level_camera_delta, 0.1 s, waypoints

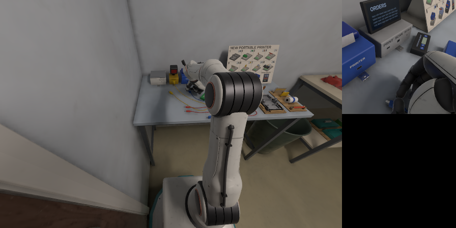R 157 542 762, -29 90 32, 90 14 41, 0, tips 25 55 153, 26 78 156, 9 61 104, -14 57 93, -30 56 83. Base. Camera 562, 0 73 68, 100 0 0

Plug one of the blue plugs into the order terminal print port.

R500501500500500500500t499499501i499502501m500500502r500500501l500500501 B500500500
